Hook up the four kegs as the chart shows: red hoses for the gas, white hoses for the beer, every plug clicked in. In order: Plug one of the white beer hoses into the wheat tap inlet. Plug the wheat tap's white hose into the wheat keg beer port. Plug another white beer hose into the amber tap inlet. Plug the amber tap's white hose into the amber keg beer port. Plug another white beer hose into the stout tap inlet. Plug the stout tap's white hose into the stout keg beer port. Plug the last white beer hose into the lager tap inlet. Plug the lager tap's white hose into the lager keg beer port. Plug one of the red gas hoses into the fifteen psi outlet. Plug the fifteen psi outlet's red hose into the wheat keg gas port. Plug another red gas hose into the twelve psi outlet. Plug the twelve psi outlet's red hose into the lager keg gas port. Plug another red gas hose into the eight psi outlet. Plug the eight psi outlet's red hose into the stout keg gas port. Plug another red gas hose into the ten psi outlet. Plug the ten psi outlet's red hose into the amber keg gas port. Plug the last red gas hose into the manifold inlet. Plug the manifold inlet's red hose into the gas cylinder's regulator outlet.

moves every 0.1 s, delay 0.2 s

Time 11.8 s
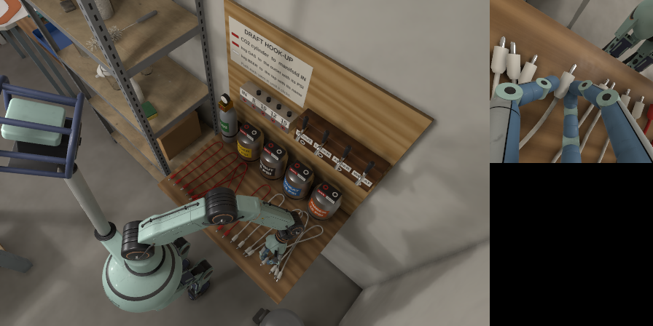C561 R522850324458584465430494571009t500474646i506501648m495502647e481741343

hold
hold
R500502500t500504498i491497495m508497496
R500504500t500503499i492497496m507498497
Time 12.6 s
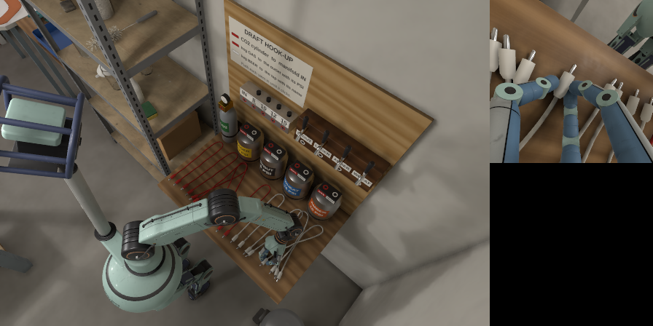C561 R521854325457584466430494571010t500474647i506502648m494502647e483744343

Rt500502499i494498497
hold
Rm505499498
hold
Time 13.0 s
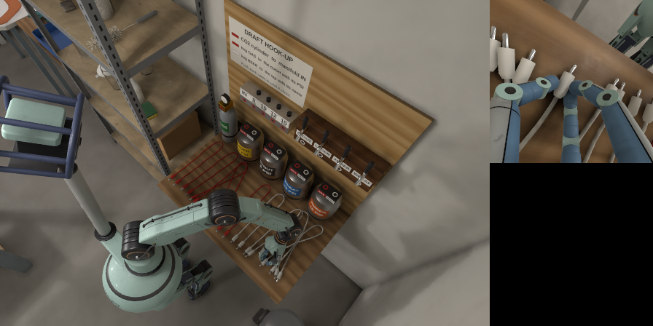C561 R521855325458584466430494571010t500474647i506502648m494502647e483745343

Rt500503499i493498496m506498497
R500501500t500509497i487494492m513494493
R500502500t500514494i480490486m519490486
Rt500517493i477488483m522488483
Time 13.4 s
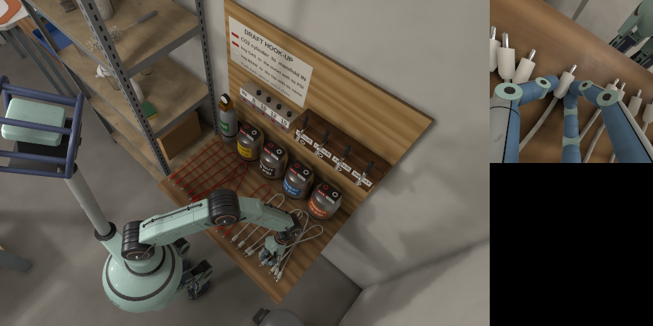C561 R521855325458584466430494571010t500474647i506502648m494502647e483745343

hold
Ri477489483
hold
hold
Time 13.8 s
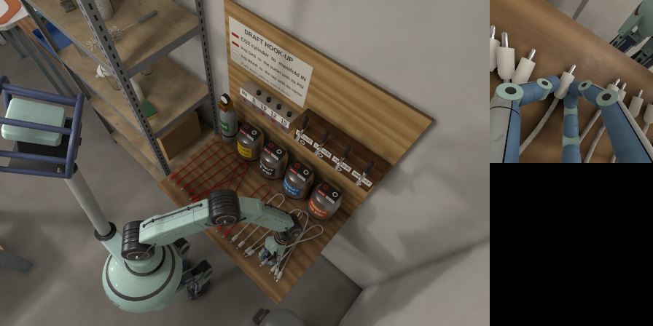C561 R521856325458584466430494571008t500476646i506501647m495501646e483745343

Rt500488500i503504499m496503500
hold
Rt500488499
Rt500495500
Rt500501501
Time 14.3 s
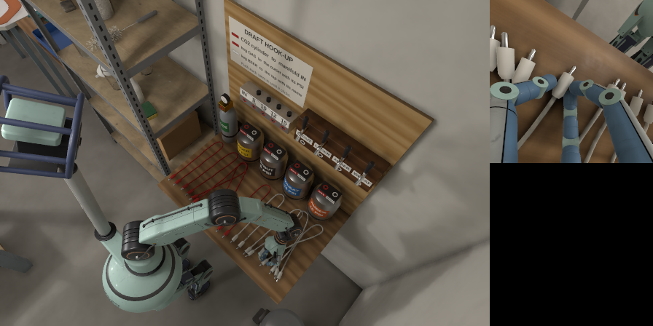C561 R521856325458584466430494571016t500468646i508503646m493503646e483745343

Rt500503501m500501500
hold
hold
hold
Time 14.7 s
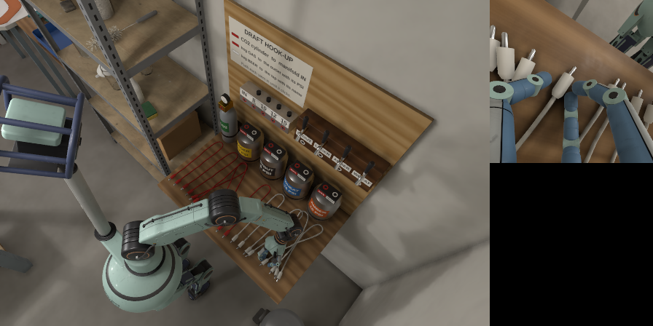C561 R521856325458584466430494571020t500465646i509505646m492505646e483745343

R500502500500505500500
R501503501500509500500
R501504501500510500500
R500504501500510500500m499500501
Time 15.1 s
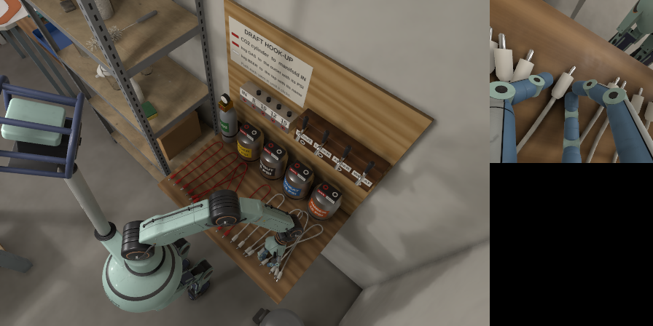C561 R521856325456584468434494575020t500466646i509505646m492505646e484745342

R500504501500507500500t500501501m497500502
Rt500502501m495500503
Rt500503501m493500503
Rt500504500m491500502
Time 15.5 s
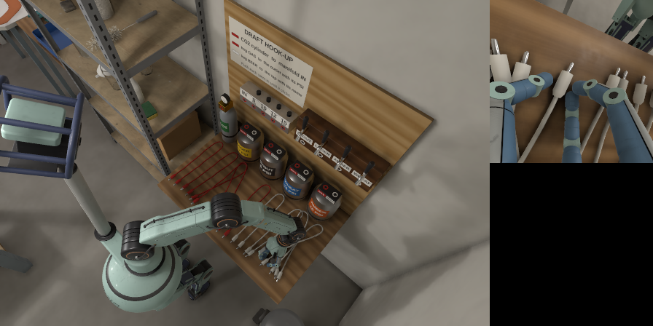C561 R522857325453584472442495582019t500466646i509505646m493505646e485748341

Rt500506499i496498500m503497500
hold
R498503500t500506500i496498500
Ri496498499
Rt500505500
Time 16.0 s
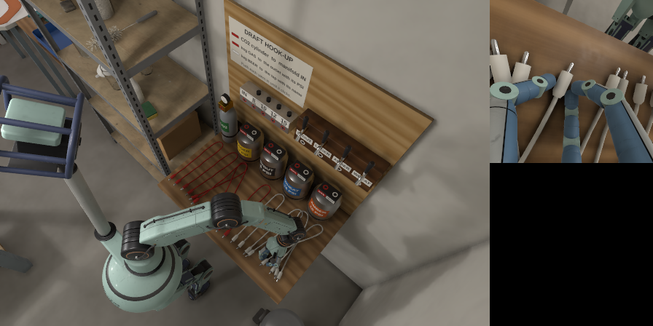C561 R522857325453584472443495582014t500470646i508504647m495503647e485748341

Rt500503500i496499499
R499503500t500509497i487494493m511494493
Rt500517492i477488483m522488483
Rt500523489i470484475m529484475
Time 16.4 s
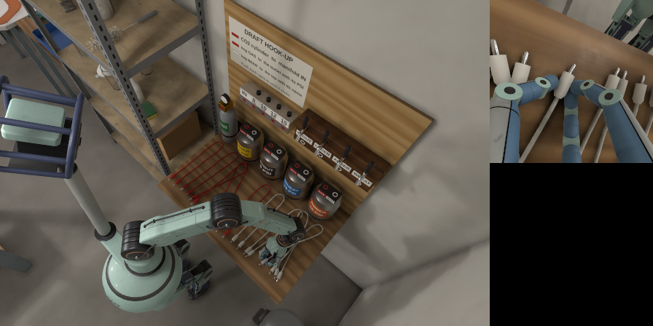C561 R522856325453584472443495582011t500473647i507503648m495502647e485747341

hold
hold
R503488502t500528485i465482466m534481466
R506473505t500529484i464481463m535480463
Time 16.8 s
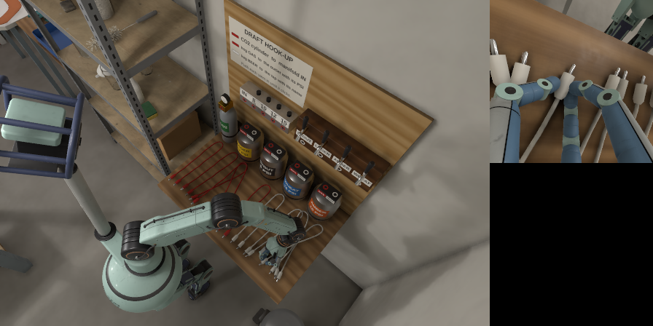C561 R522857325453584472443495582007t500476645i506501647m496501646e485748341

R511458507502500500500t500527486i466482467m533481467
R514450508503500500500t500521490i471485475m528484475
R516445509504499500500i470485474m529484474
R516443510505499500500t500525487i467483469m532482469
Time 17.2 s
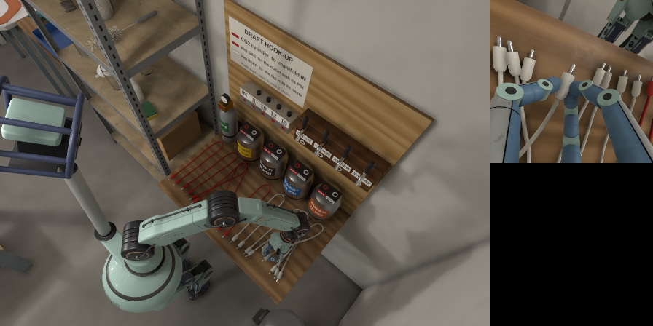C561 R525843328453584474443493582007t500477645i506501646m496502646e483743341

R516441511506499499500t500528485i465482465m534481465
R515443511507499498500t500529484i463481463m536480463
R516442512508500497500
R515444512508501496500
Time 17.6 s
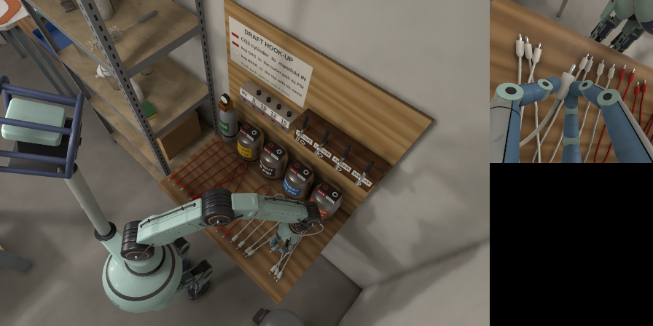C561 R533819333455587480441488580006t500477645i506501646m496502646e479737340

R515443512510502494500
R514443513511505492500
R513444513511510490500
R512446512511516489500
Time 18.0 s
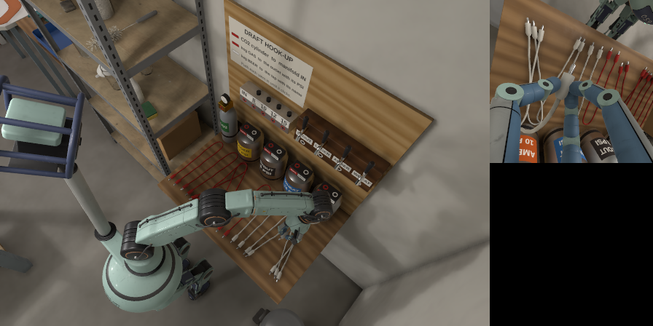C561 R540794338462592493442482579006t500477645i506501646m496502646e477733338

R511448512511523490500
R510451511511528492500
R509458510511530495500
R508461510511532497500
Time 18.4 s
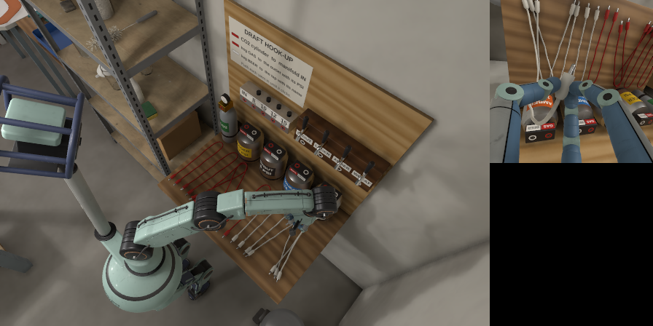C561 R545771345478596516462477590006t500477645i506501646m496502646e474728334

R507464509511532499500
R507464508512533501500
R508465507512533502500
R508467507512532502500
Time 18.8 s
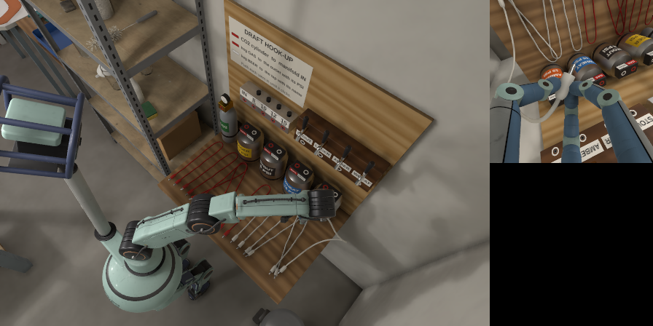C561 R549754349495593537506463593006t500477645i506501646m496502646e471724329

R508467507513532502500
R509468507513533502500
R511469506513533502500
R512472505512532501500
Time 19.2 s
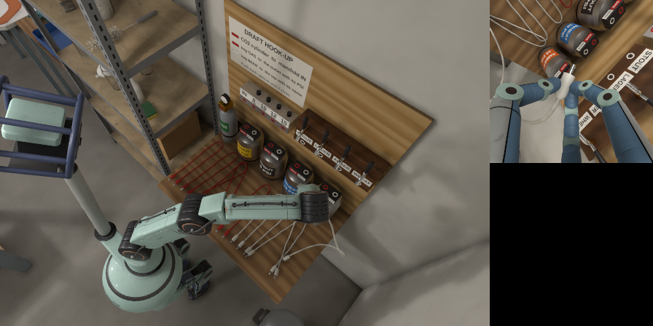C561 R553739353513585551549449571006t500477645i506501646m496502646e465719327

R515477503511533498500
R517482502509534496500
R520488500506534493500
R523494498504533490500
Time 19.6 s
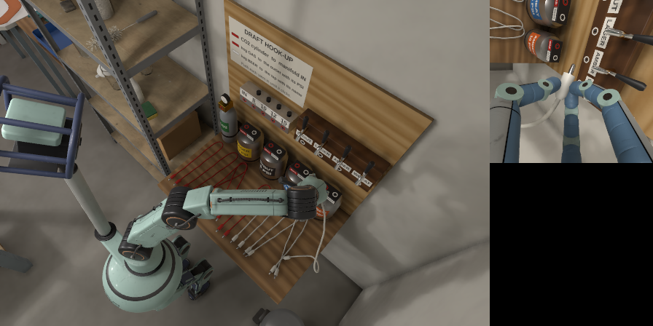C561 R560728355539576552574440530006t500477645i506501646m496502646e455711329

R525500495501530487500
R525504494497526484500
R526507494494521481500
R524509495491516478500
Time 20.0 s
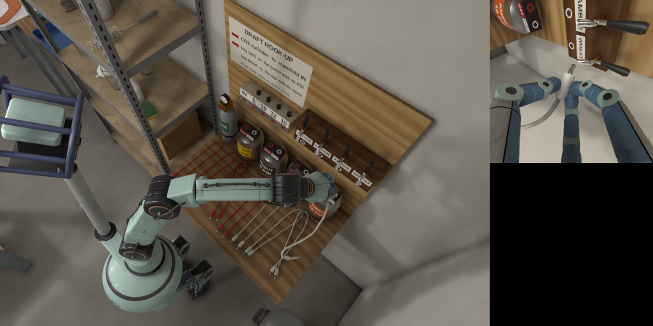C561 R571726353570565530570429493006t500477645i506501646m496502646e443704335

R522512498489510477500
R519515502488503476500
R516520507489498477500
R513525512491496479500
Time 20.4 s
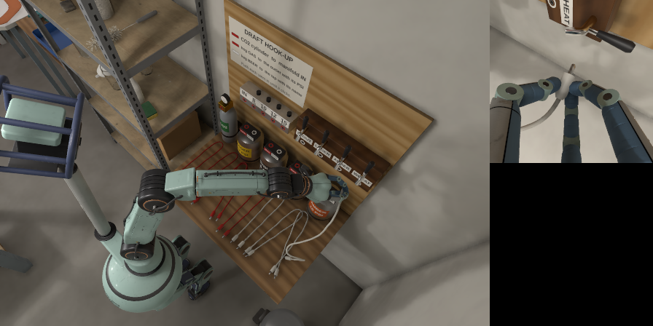C561 R582729350591541507542410491006t500477645i506501646m496502646e438702339

R511529513494498480500t500525486i466482467m533481467
R509531511495503481500t500528484i463481463m535480463
R509531511496509483500t500526486i465482466m533481466
R510533510496514485500t500527485i465482465m534480465
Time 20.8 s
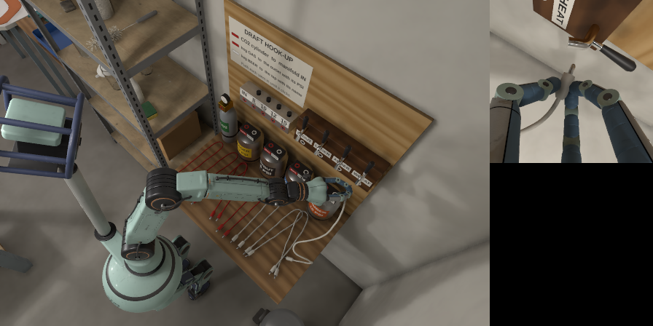C561 R587739355599513507513401502006t500477645i506501646m496502646e442704341

R512534511497515489500t500528484i463481462m535479462
R515534512497513493500
R516529512498508496500m535480463
R515523510t500526486i465482466m533481466
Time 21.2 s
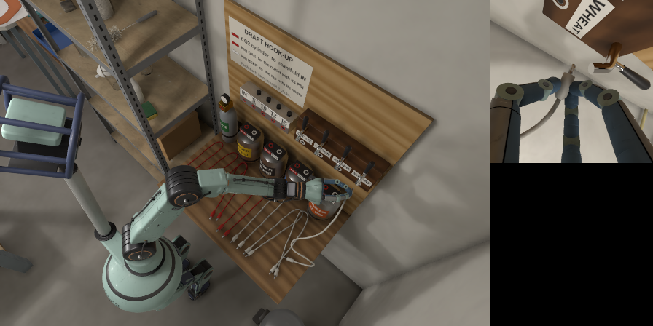C561 R592753359599494488494400507006t500477645i506501646m496502646e454713348

R509513506500501500500t500520490i471485475m528484475
R503504502t500519491i472486476m527484476
hold
hold
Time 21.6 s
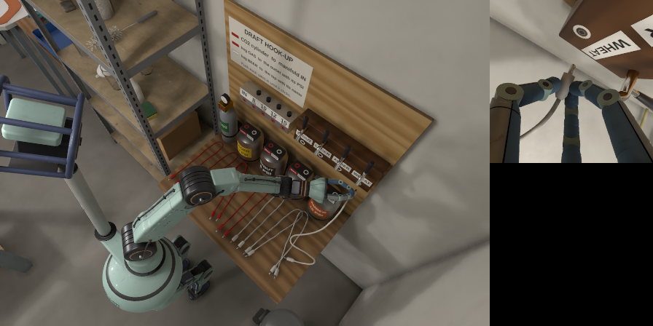C561 R597761362598491483493401509007t500477645i506501647m496502646e463722352

hold
hold
hold
hold
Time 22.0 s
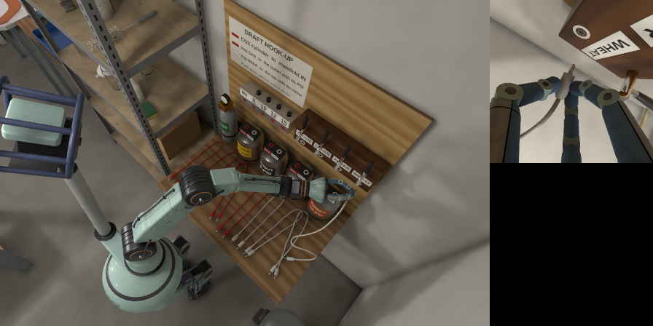C561 R597760362598492483493401509007t500477645i506501647m496502646e463722353

hold
hold
hold
hold
